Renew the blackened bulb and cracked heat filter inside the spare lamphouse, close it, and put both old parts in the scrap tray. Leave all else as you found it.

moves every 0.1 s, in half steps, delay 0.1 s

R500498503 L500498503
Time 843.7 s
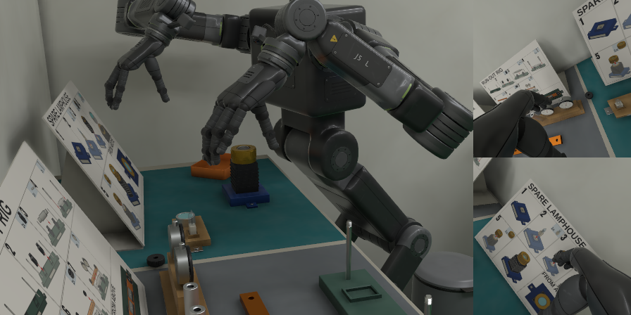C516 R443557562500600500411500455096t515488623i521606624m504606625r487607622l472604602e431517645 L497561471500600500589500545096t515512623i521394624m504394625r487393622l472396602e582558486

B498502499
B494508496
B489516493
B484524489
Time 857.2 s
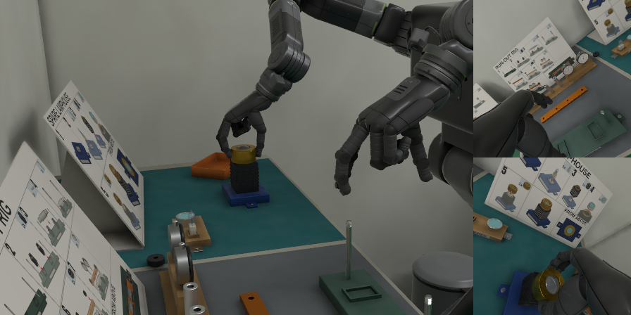C516 R499588558500600500400500505048t515514624i524577625m506578625r490543556l478541551e533503627 L544561428500600500598500519096t515512623i523394624m506394625r490460566l479461560e630558420

R501498502500406500500e519538580
R501498502498430501500
R502498503498460501500
Rt504535490
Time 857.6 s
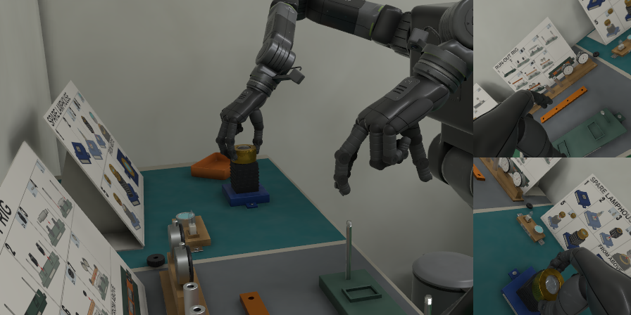C516 R499588558500600500418500443048t515515624i524577625m506578625r490543556l478541551e537508643 L543561428500600500598500520096t515512623i523394624m506394625r490460566l479461560e630558420

R501498502
hold
hold
Rt502518497i498491499m500491498
Rt500499500i500499500m500499500
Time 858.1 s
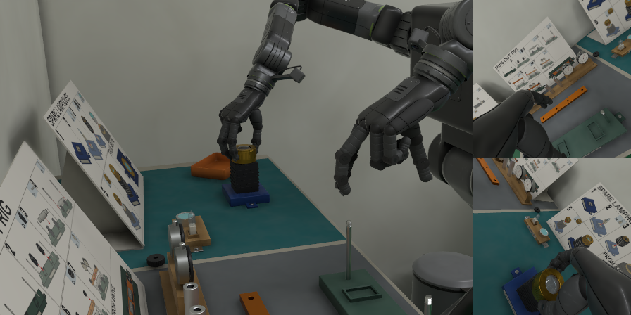C516 R499588558499600500422499438049t515514624i524577626m506578625r490543556l478541551e538509644 L543561428500600500598500520096t515512623i523394624m506394625r490460566l479461560e630558420

Ri500501500m500501500
Rt500499500i500502500m500501500
Rt500499500i500502500m500502500
R502498503500504500500t500498500i500502500m500502500
R502498503499522498500t501493500i500507500m500508500r500498504l500500503
R501498502500546500500t500495500r500499504l500499503
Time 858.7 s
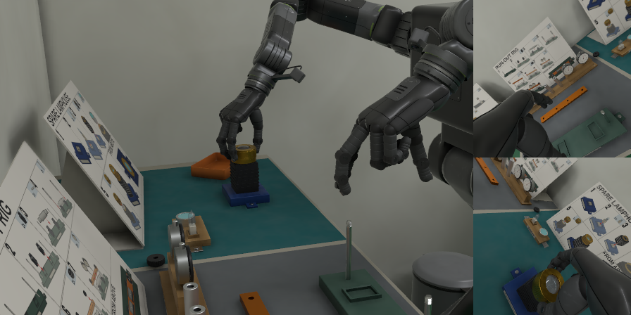C516 R499588558499600500420500439055t515511624i525581626m506581626r490543556l478541551e538509644 L544561428500600500598500520096t515512623i523394624m506394625r490460566l479461560e630558420

R501500502500576500500t500498500i499503500m500504500r500498507l501498506
R498498501500602500500t500501500m500499500l500499504
R498498501500614500500r500500503l500500503
R500498500500620500500r500500502l500500502
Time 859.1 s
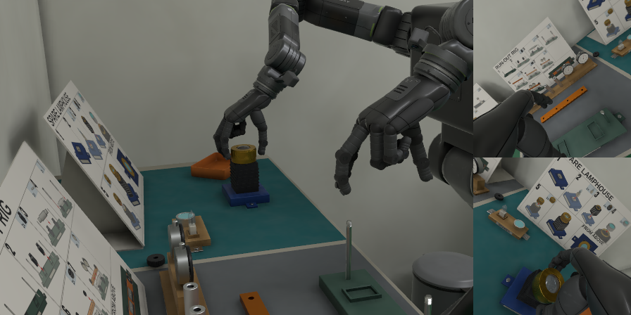C516 R499588558500600500401500490063t515507624i524585626m506586626r490541563l478540557e534509636 L544561428500600500598500520096t515512623i523394624m506394625r490460566l479461560e630558420

R501498502500622500500r500500502e475500392
R501498502500620500500
R501498504503620500500r500500502l500500501
R502500503502620499500
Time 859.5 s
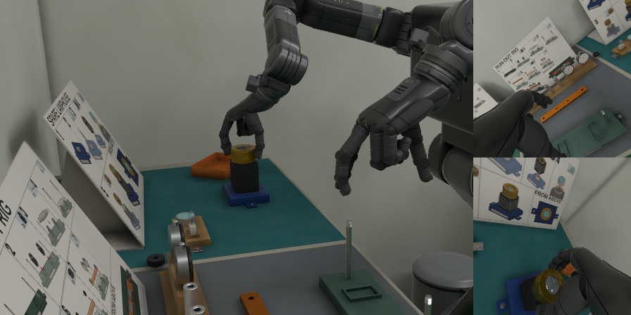C516 R499587558499600499425500566062t515508624i524585626m506586626r490541565l478540558e529510617 L544561428500600500598500520096t515512623i523394624m506394625r490460566l479461560e630558420

R501498502500620500500
R501498502499620498500l501500501e497526435
R502500503499620498500e499518444
R502498503500620500500
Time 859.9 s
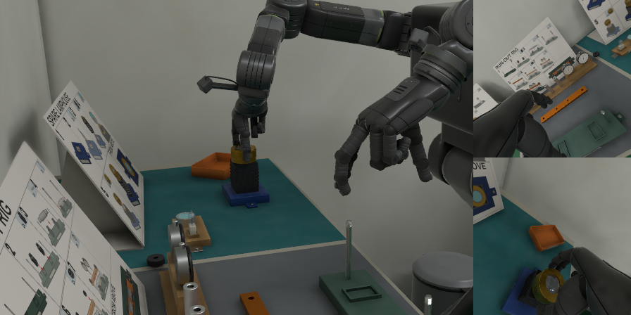C516 R499588558499600499497500600062t515508624i524585626m506586626r490541566l479540559e527516603 L543561428500600500598500520096t515512623i523394624m506394625r490460566l479461560e630558420

R501498502500618500500
R501498502499618498500
R501498504499618498500
R501498504498620501500
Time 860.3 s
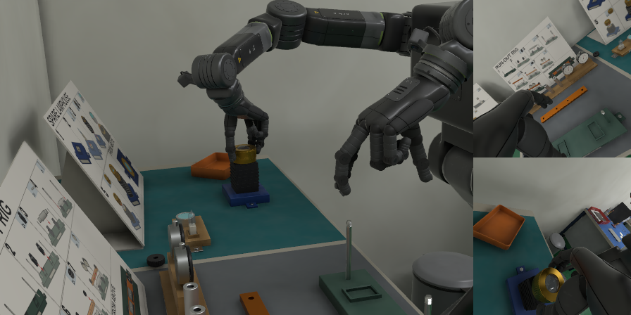C516 R499588558500600500571500570062t515508624i524585626m506586626r490541566l479540560e527522597 L543561428500600500598500520096t515512623i523394624m506394625r490460566l479461560e630557420

R501500504498618501500
R501498504498620501500e495506571
R502498503499620498500
R502498503499618498500
